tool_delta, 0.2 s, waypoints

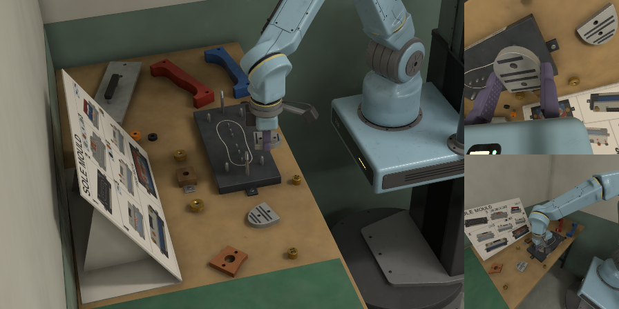R 28 988 1295, -1 100 -1, 3 -1 -100, 49. Base. Camera 1106, -3 62 79, 100 4 0

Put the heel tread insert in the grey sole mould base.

R475476502501500547490 B500500500
